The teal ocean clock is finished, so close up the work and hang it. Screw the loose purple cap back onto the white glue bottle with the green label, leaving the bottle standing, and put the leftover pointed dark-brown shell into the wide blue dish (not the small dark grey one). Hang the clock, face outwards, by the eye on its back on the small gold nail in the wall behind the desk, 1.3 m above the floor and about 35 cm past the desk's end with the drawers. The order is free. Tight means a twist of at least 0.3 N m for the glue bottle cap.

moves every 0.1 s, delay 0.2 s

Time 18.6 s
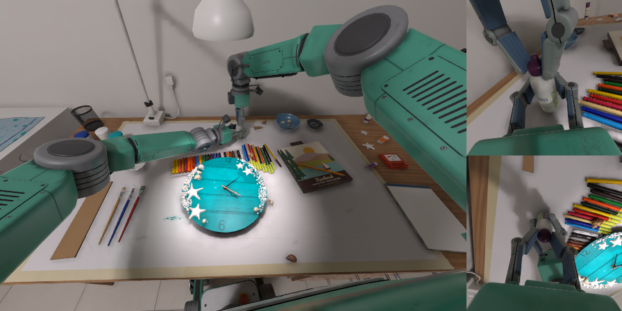C548 R507598391500600499519499402024e556520325 L509610392575523562563500423026e418563299 E490548

hold
hold
R501502499501500500512
hold
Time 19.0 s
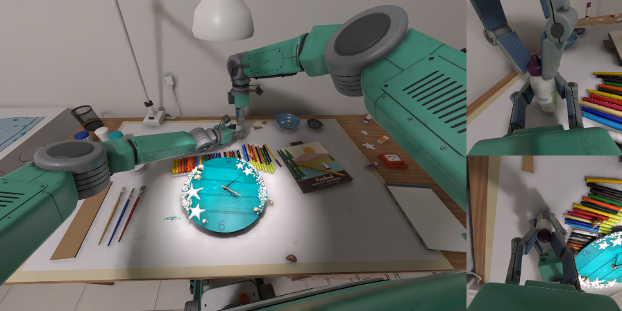C548 R507598391500600500518500402024e556520325 L509610392575523562564500423026e418564299 E490548

hold
hold
R500498499500497500500
R499497498500484500500
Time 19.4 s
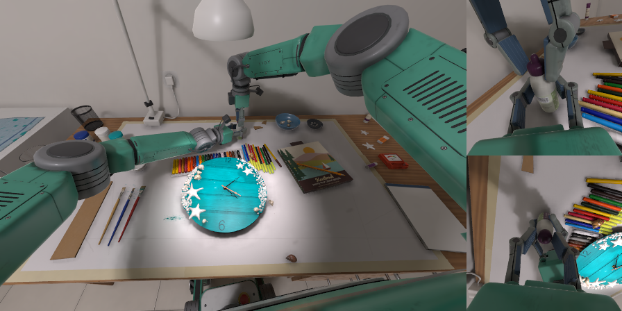C548 R507599391500600500518500402036e556520325 L510610392575522562564500423026e418564299 E490548

R499498498500469500500
R500499498500457500500
R501499498500451500500
R500498498500449500500e497507501
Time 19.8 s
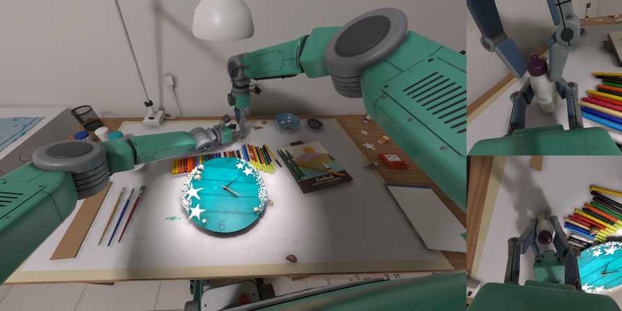C548 R507599391500600500532500405036e556521325 L509610392575522562564500423026e418564299 E490548

R500498498500449500500
R499498498500449500500
R500499498500450500500
R501499498500454500500
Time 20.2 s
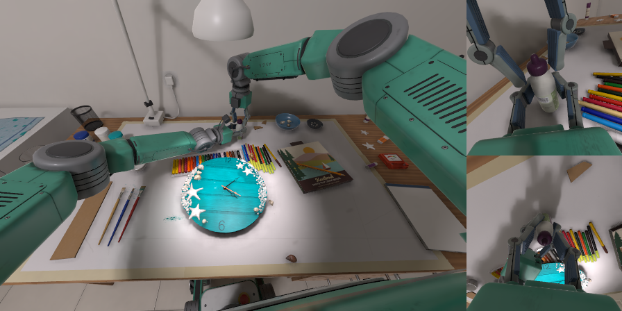C548 R507599391500600500590500456036e557522325 L509610392575523562564500423026e418564298 E490548

R501499498500461500464
R499499498500476500500 L500498497
hold
hold
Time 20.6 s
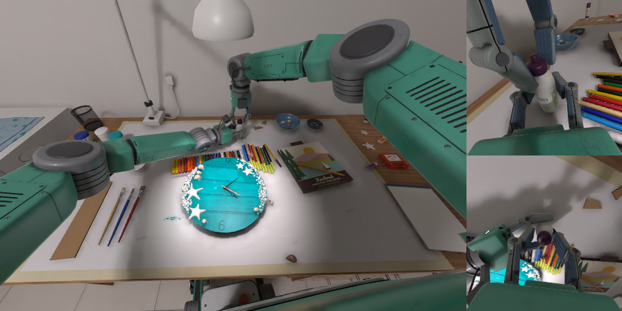C548 R507600391500600500598500519036e559524326 L509610392575523562564500423026e418564298 E490548

R500498498
hold
R500498498501502500500
R500499498501511500500
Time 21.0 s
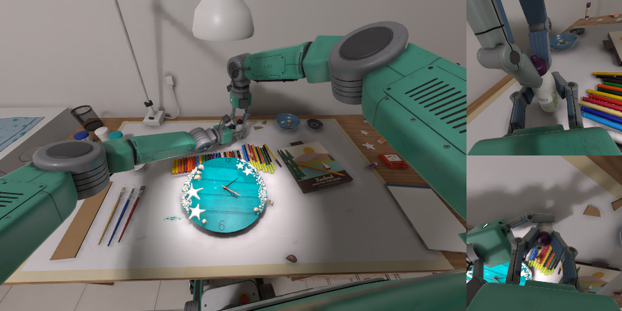C548 R507600391500600500596500527022e559524326 L509610392575523562564500423026e418564298 E490548

R500500498500522500500
R500500498500534500500
R500500498500542500500
R500499498500546500500
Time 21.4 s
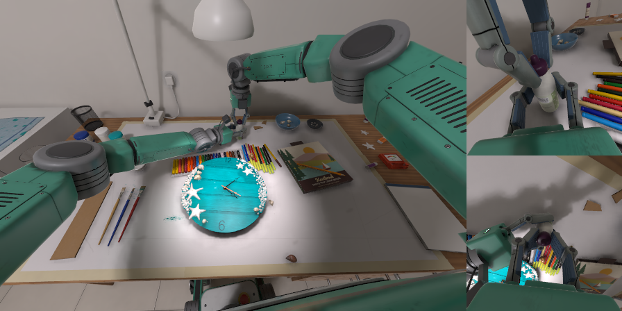C548 R507600391500600500599500512022e559523326 L509610392575523562564500423026e418564298 E490548

R500499498500546500500
R500499498500541500500
R500499499500535500500
R500499500501528500500
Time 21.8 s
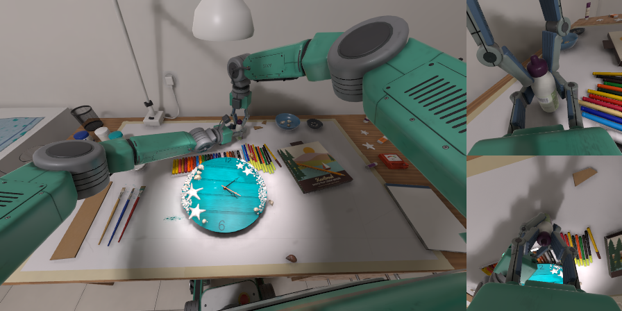C548 R507600390500600500588500452022e558522326 L509610392575523562563500423026e418563299 E490548

R500499500501523500500
R500499500501517500500
R500498500501512500500
R501498500501507500500
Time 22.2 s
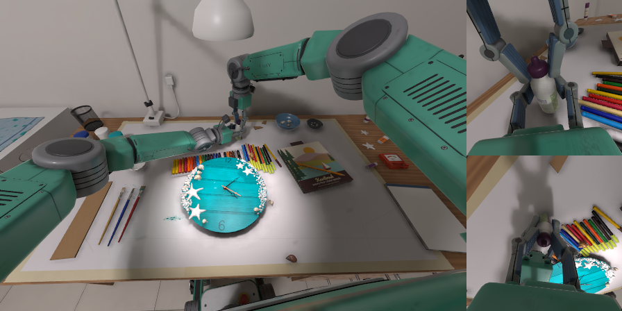C548 R507600390500600499562500421022e557521325 L509610392576523561563500422026e418562299 E490548

hold
R501499500
hold
hold
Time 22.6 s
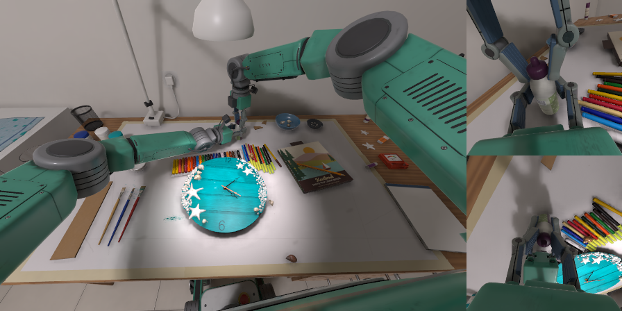C548 R507600390500600499552499415022e557521325 L510610392575523562563500422025e418563299 E490548

R501499500501509500500
R501499500501517500500
R501498500501519499500
R501498500501515499500e491502499
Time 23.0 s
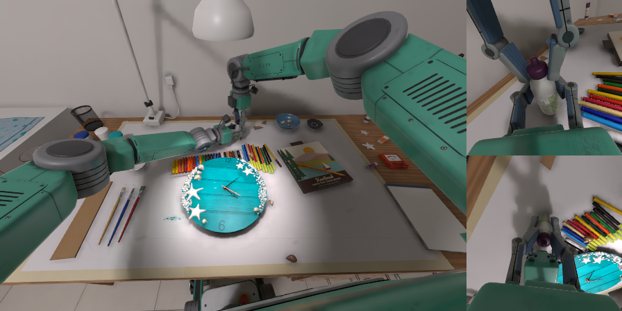C548 R507600390500600499549499413022e557521325 L510610392575523562563500423025e418563299 E490548

R501499500501509500500
hold
R502499501
hold
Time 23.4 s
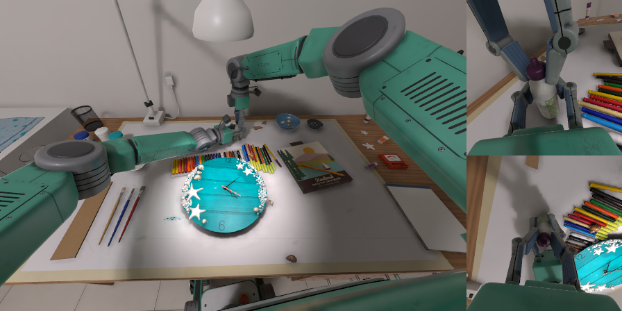C548 R507600390500600499530499404022e555520325 L510610392575523562564500423021e419564299 E490548

hold
L499498496501500500535
hold
hold
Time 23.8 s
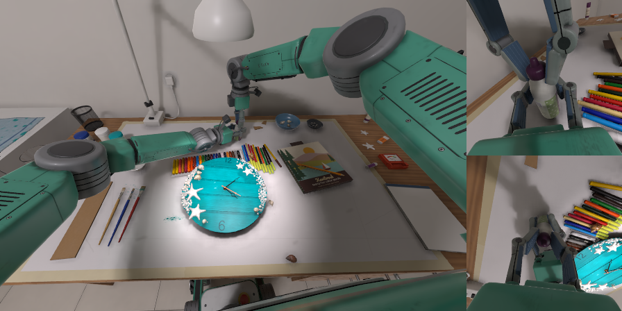C548 R507601390500600499528499404022e556520325 L510610392575523562564500423021e419564299 E490548

L499498497500500500500
L499498497
hold
hold
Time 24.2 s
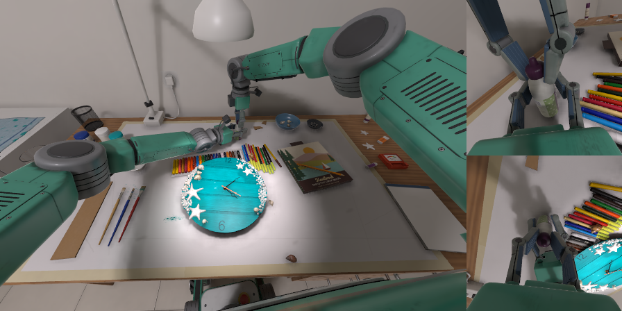C548 R507601390500600499528500404022e556520325 L510610392575522562563500423044e418564299 E490548

hold
R500498499501500499524
hold
R500498498500500500500
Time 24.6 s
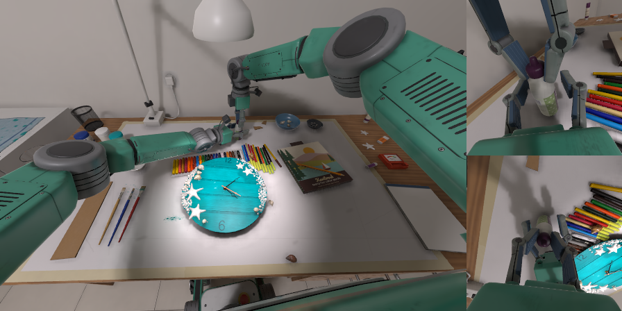C548 R507601391500600500528500404022e556520325 L509610392575522562563500423056e418564299 E490548

hold
hold
L500498497
hold
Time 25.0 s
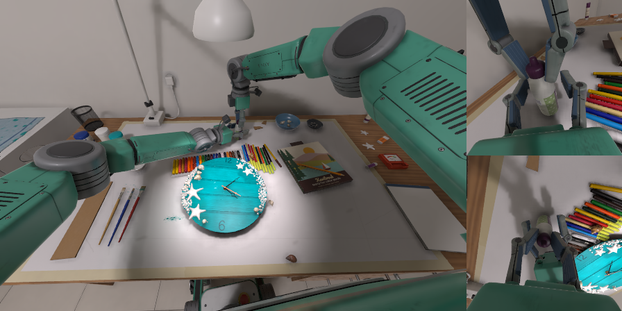C548 R507601391500600500528500404024e556520325 L509610392575522562563500423056e418564299 E490548

hold
R500498498500491500500 L499498497
R499498497500475500500 L497498496500502500500
R498498497500461500500 L495498494500503500500
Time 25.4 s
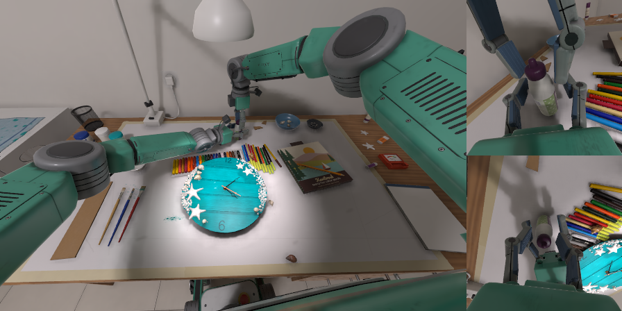C548 R507601391500600500528500404046e556520325 L509610392575522562563500423056e418564299 E490548

R497498497500452500500 L492497493500505500500
R498498497500448500500 L491498491500506500500
R498498496500447500500 L490498491500507500500
R499498497500447500500 L491499491500506500500
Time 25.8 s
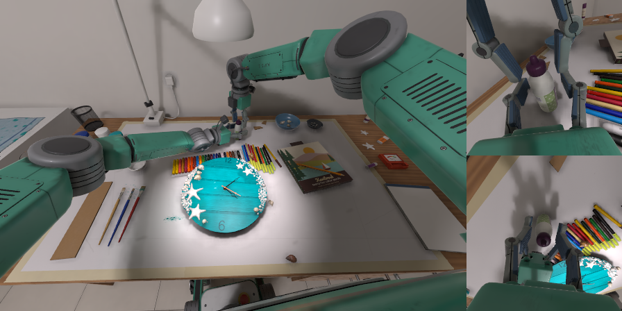C548 R506600390500600500570500428046e557521325 L508610391578523559560500420056e417560299 E490548

R499497497500447500500 L492498493500505500500
R498497497500447500500 L494499493500504500500
R498497497500447499500 L495498495500503500500
R498498497500451499500 L497499496500502500500
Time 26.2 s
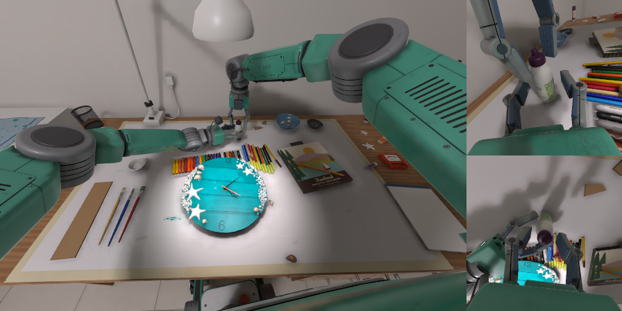C548 R506600390500600500599500487046e559523326 L504610388582522553554500416056e415555300 E490548

R499498498500457500500
R499498498500469500500 L500498498
R500498498500485500500
hold
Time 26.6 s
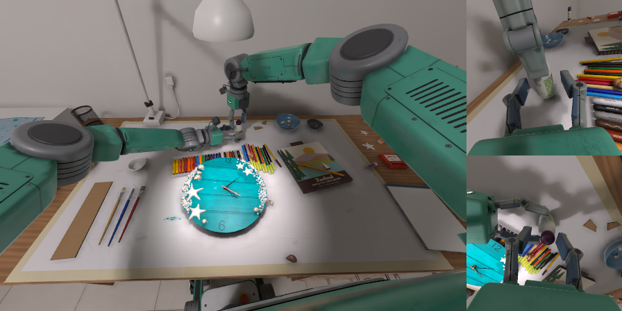C548 R505600389500600500579500561046e559525326 L503610387584523549551500414056e415554300 E490548

hold
hold
hold
hold
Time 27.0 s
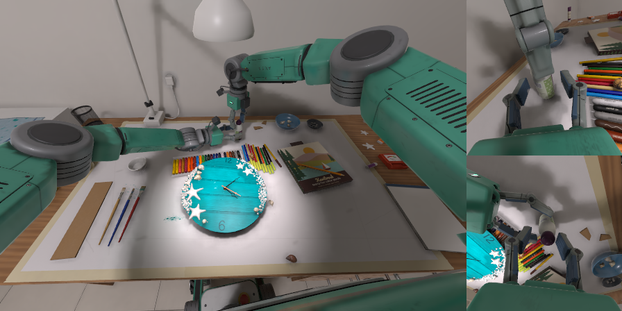C548 R505600389500600500570500571046e560525326 L503610387584523549551500414056e414554300 E490548

hold
R501498498 L500499499
hold
hold
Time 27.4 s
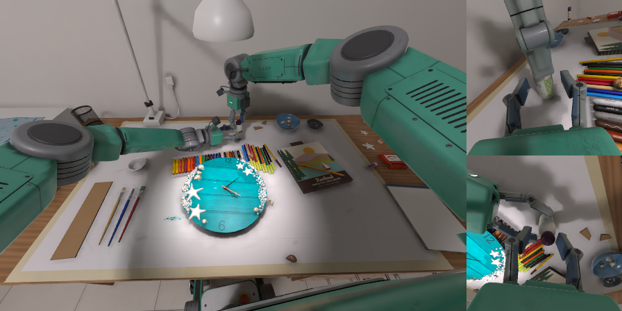C548 R505600389500600500570500571046e560525326 L503610387584523549551500414056e414554300 E490548

hold
R501498499500500500490 L501498499500500500488
R502498500 L502498500
R503498501 L503498501
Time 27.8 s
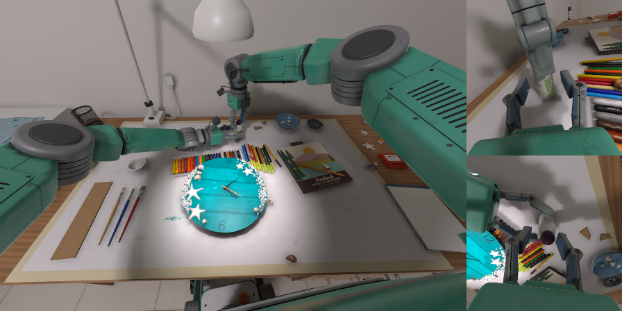C548 R505600389500600500570500571046e560525326 L503610387584523549551500414056e415554301 E490548

R504498501 L503498501
R503498501 L502498501
R502498500 L501498500
hold
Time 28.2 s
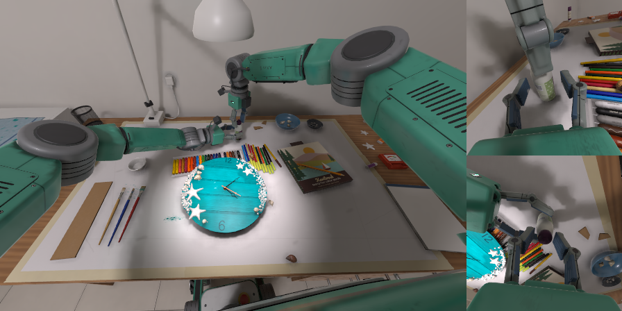C548 R506600390500600500570500571036e560525326 L504610388584523549551500414056e417554301 E490548

L500498499
L500498499500500500460
L500498498500500500460
L499498498500500500467
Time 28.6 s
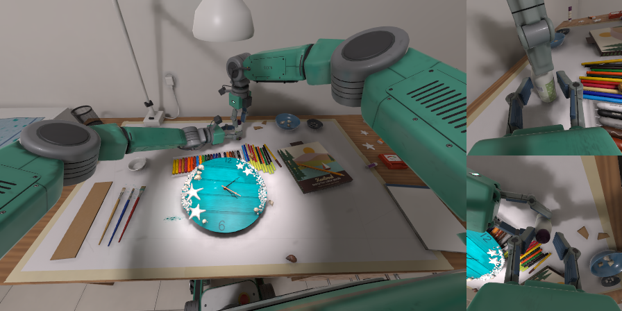C548 R507600390500600500571500571036e560525326 L504610389584523549551500414044e418554301 E490548

hold
hold
hold
hold
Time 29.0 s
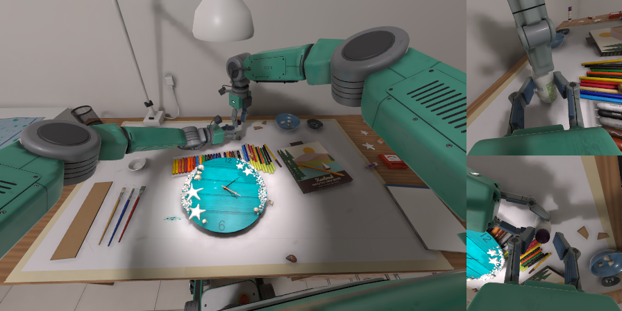C548 R507599390500600500570500571036e560525326 L504610389584523549551500414032e418554301 E490548

hold
hold
hold
hold
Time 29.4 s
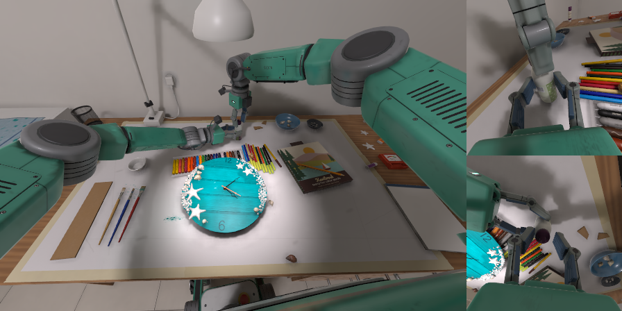C548 R507599390500600500570500571036e560525326 L504610389584523549550500414032e418554301 E490548

hold
R500498498500500500464
hold
hold
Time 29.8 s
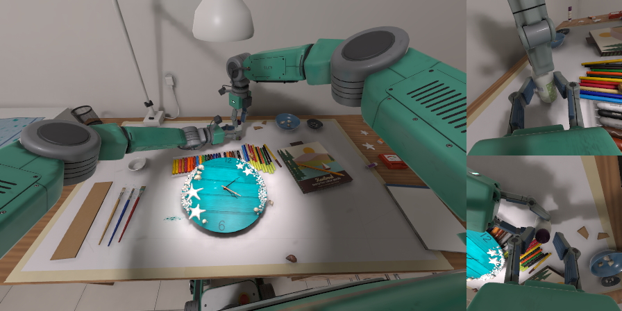C548 R507599390500600500570500571036e560525326 L504610389584523549551500414032e418554301 E490548

R500498498
hold
hold
R501499499
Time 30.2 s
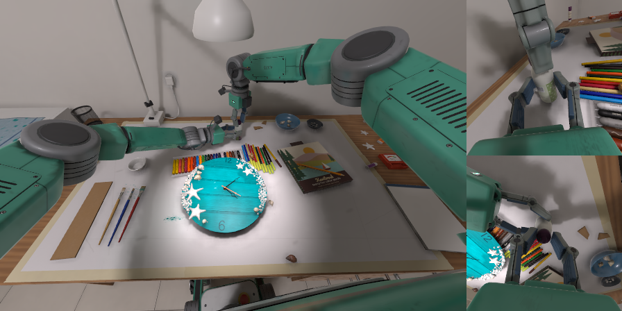C548 R506599390500600500570500571024e560525326 L504610389584523549551500414032e418554301 E490548

R501500499
R500500499501504500500
R500500499501508500500
R501500499500513500500
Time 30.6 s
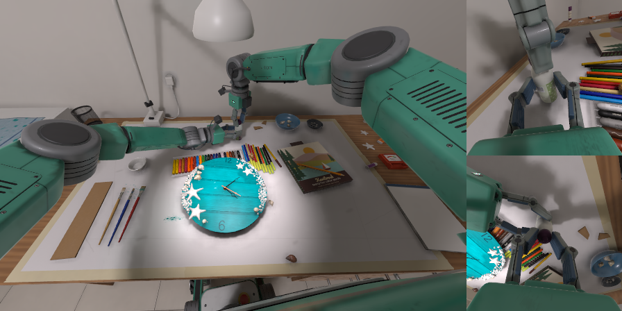C548 R506599390500600500570500571024e560525326 L504610389584523549551500414032e418554301 E490548

R501500499500515500500
R501500499500514500500
R501500499501512499500
hold
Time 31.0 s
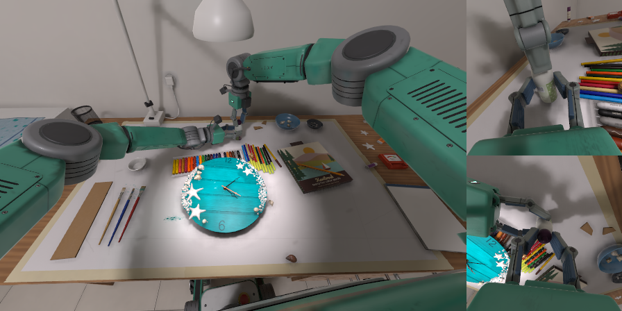C548 R506600390500600500578501563024e560525326 L504610389585523548550500413032e418554301 E490548

hold
R501500500500503500500
hold
hold
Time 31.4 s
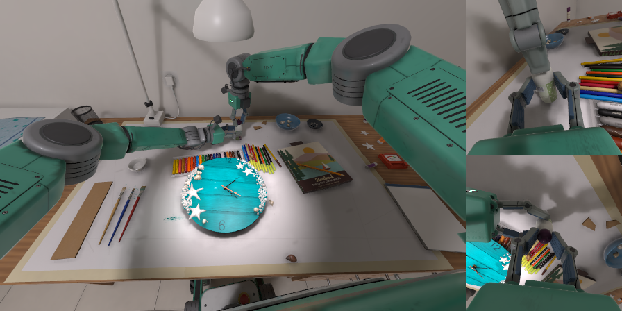C548 R506600390500600500584500554024e560525326 L504610389585523548549500413032e419554301 E490548

hold
R501500499501502499518
hold
hold
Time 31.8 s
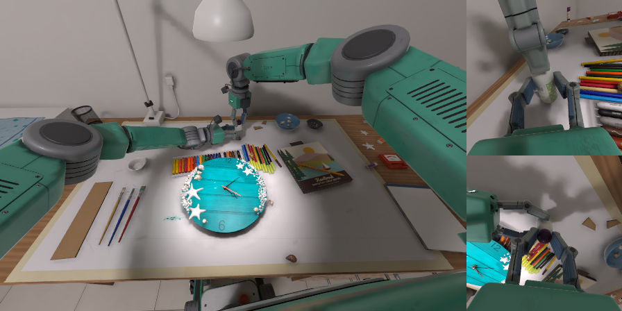C548 R506600390500600500584500554024e560525326 L504610389585523548549500413032e419554301 E490548

R501500500
R501500500500502500500
hold
R500492498 L500499498500500500539
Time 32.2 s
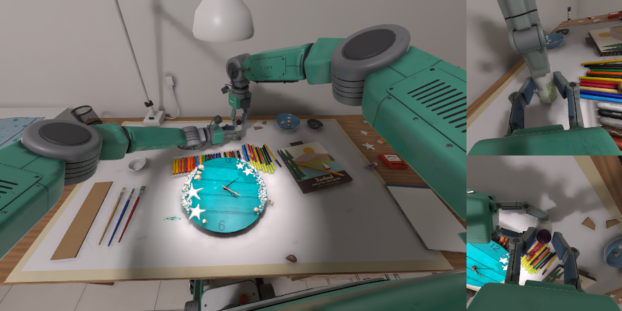C548 R507600390500600500585500553031e560525326 L504610389584523549550500413032e418554301 E490548

R500482498
R502471497502499500500e501483498
R506466495504495500500
R512470492509488499500
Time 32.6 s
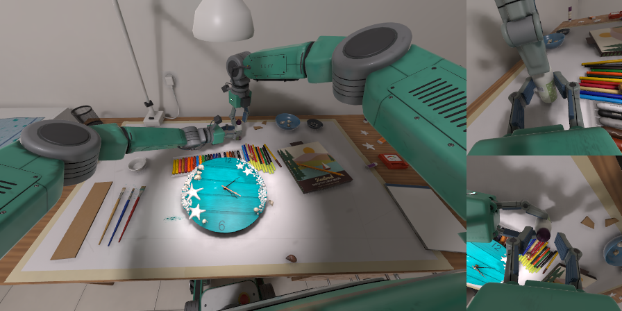C548 R507597390500600500585500552042e560524326 L504610389584523549551500414032e418554301 E490548

R517481490515481498500
R521489488518476498500 L495496495
R523493488519474498500 L485494490
R522493487520474499500 L473491483498499500500
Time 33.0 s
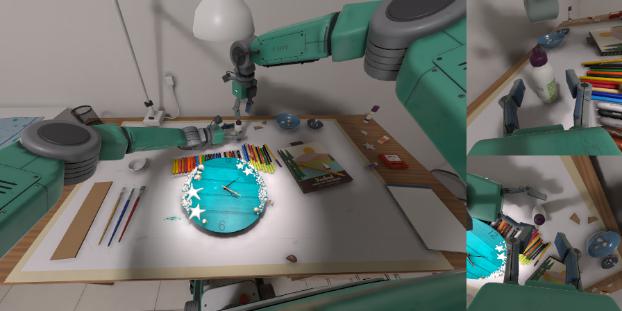C548 R511586388501599513576491564042e571510324 L504610389584523549550500414072e418554301 E490548

R520494485520474499500 L464486476495498500500
R517494484519474498500 L462480470487495501500
R514496484519474498500 L467475467476491502500
R510497483520476497500 L474471466469487502500
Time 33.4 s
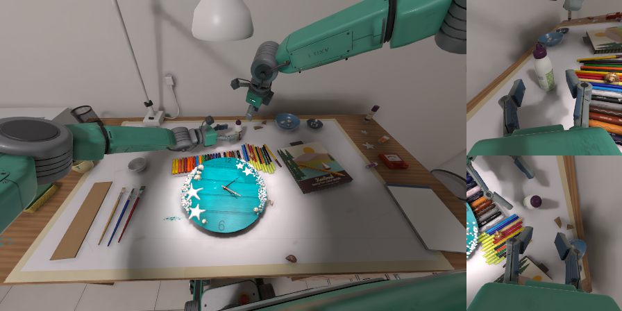C548 R520584383493592540548469582042e588499318 L495607383583525550552498415072e403550299 E490548

R507498479521480495500 L479469465467484503500
R499499474524486491500e510508500 L480471464468482503470
R490501468527495488500 L477473463469480503500e493439486
R480502465529500488500 L472479462470478504500e495443484
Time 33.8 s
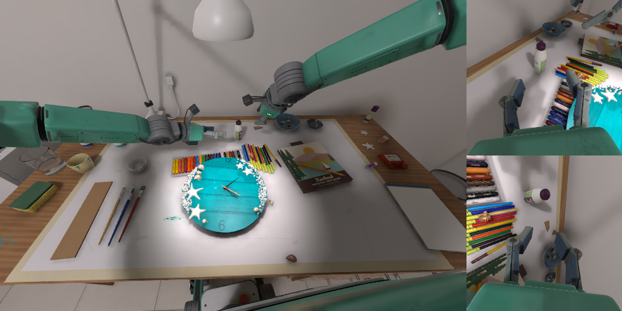C548 R525583377481580557521447582042e601496313 L484598372575543550563473428072e387531293 E490548

R472501464529502489500 L466484464471476505500e494451482
R473502468525502490500 L461492465472475505500e492463481
R479501476518502493500 L458495468474473506500e492471482
R488500486511501496500 L457497470476471507500e493475483
